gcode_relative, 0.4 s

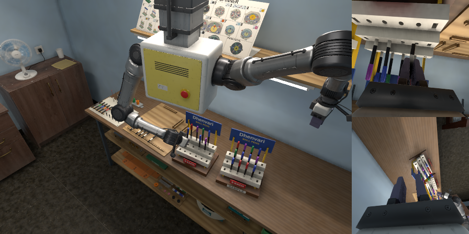R 130 -591 533, 0 0 -100, -94 33 0, 24. L 89 10 175, 71 -19 -68, 26 97 0, 8. Base. Camera -807 -414 1171, 68 37 -63, 48 -88 -1

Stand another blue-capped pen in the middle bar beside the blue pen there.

T2 G91 G1 X24.1 Y-29.7 Z-9.3 A-1.5 B-5.6 C-0.1 S5.6
